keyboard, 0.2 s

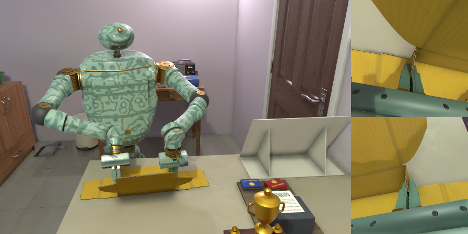R -244 655 940, 11 77 -62, -99 1 -17, 2. L -20 659 973, 0 100 0, -99 0 -16, 2. Base. Camera 1490, -1 37 93, 100 2 0

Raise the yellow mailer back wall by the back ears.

R> d2 r1 w1 l1 x2 L> x2
